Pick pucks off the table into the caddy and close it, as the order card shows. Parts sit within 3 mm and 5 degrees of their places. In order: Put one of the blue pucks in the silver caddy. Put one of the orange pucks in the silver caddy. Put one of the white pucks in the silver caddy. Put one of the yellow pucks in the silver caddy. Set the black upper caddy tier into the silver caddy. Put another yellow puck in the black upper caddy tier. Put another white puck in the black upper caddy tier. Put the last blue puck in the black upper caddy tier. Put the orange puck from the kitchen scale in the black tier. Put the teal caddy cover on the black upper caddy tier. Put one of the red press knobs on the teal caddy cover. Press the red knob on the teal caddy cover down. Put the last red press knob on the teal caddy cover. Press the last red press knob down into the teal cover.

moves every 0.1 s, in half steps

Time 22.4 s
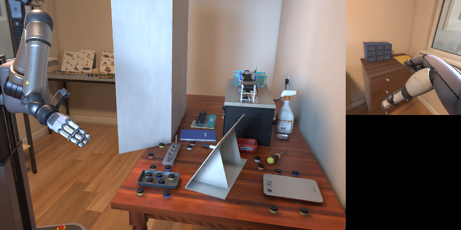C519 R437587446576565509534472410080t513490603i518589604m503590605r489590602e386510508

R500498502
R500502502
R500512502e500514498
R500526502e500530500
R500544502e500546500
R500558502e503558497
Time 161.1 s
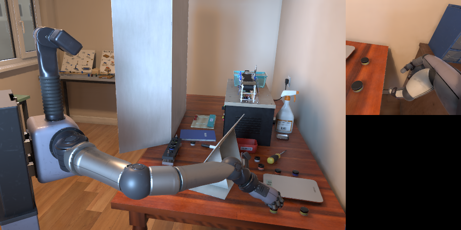C519 R583645453535582545580500439025t513513604i513565605m505536562r492534555e481605414

B499438567
B499433572
B499430576
B499428578
B500427579
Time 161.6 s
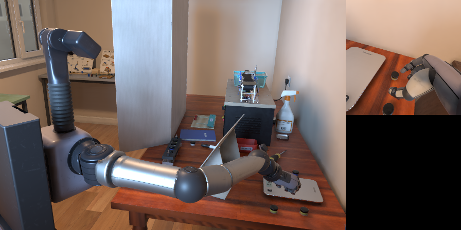C519 R604645476522582553593500462025t513513604i513565605m505536562r492534555e515605412

B500427579
B500428577
B499431574
B499435570
B499440565
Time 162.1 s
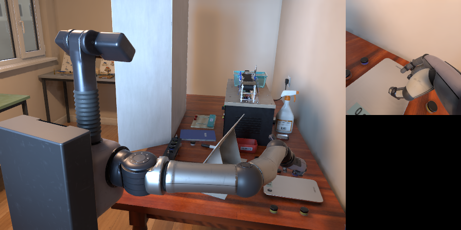C519 R619645506506582557599500489025t513513604i513565605m505536562r492534555e551605420

B499446559
B499453551
B499460543
B499468534
B498477525
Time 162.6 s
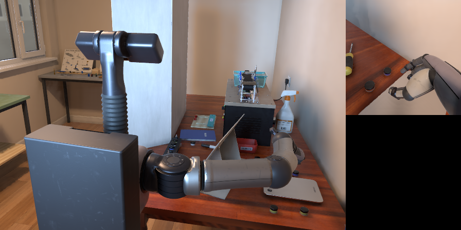C519 R624646527496582557600500507025t513513604i513565605m505536562r492534555e572605430

B499486516
hold
hold
hold
hold
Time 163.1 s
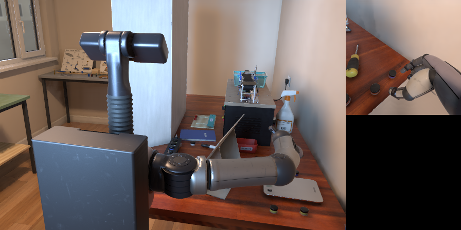C519 R624645530495582557600500510025t513513604i513565605m505536562r492534555e575605432

hold
hold
hold
R498502501
R495520513
R491546529500502500500
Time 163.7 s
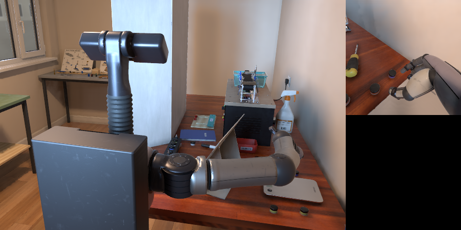C519 R624646531495582557600500510025t513513604i513565605m505536562r492534555e575605433

R484574548500504500500
R483594560
R483594562500504500500
R487582554
R490562541
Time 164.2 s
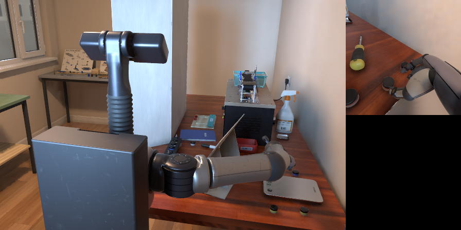C519 R622662541495582557600500508025t513513604i513565605m505536562r492534555e572609446

R495544530
R496526517
R498512510
hold
hold
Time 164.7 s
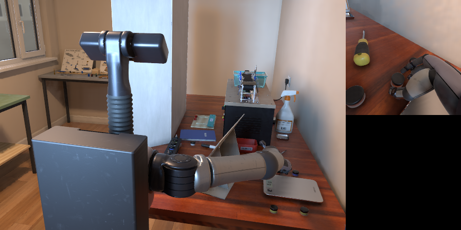C519 R621668545496582557600500507025t513513604i513565605m505536562r492534555e570612451

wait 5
R498496500
hold
hold
Rt500505500i500495500
hold
Rt500505500i500495500
Rt500504500i500494500
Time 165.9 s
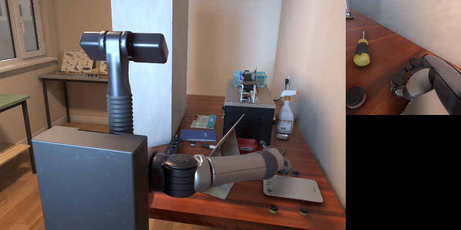C519 R621668545496582557600500507019t513517604i513561605m505536562r492534555e570611452

Rt500503500
Rt500503500i500494500
Rt500500501i500498499
Rt501506499i501493498r500500499
Rt501512497i502489497m500500497r500500497
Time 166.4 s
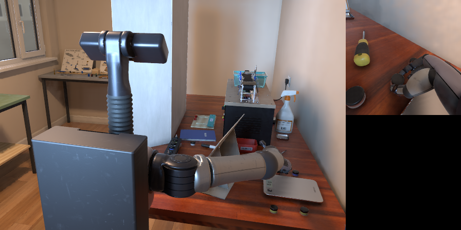C519 R621668545496582557600500507015t513519605i513556605m505536562r492534555e570611452

Rt501515496i502487496
R496486499r500500498
R497464497i502486496m500500497r500500498
R495438486r500500498
R491416469i501486496m500500497r500500498
